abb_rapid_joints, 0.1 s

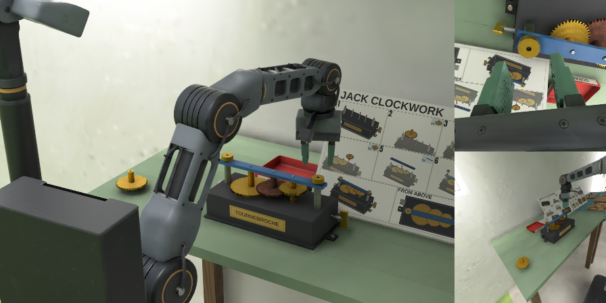R joints 13 22 77 0 80 148, 539 -112 193, 1 0 -100, -32 95 0, 44. Torso joints 378. Base. Camera -885 -710 893, 79 46 -41, 49 -87 -3
MoveAbsJ [13.2,22.3,76.7,0.1,80.5,148.0], vmax, fine, tool0;
g_MoveTo 44.1;
Set_torso [377.6];
Set_base [0.0,0.0,0.0];

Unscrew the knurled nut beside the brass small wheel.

MoveAbsJ [13.4,22.2,78.2,0.1,79.0,147.8], vmax, fine, tool0;
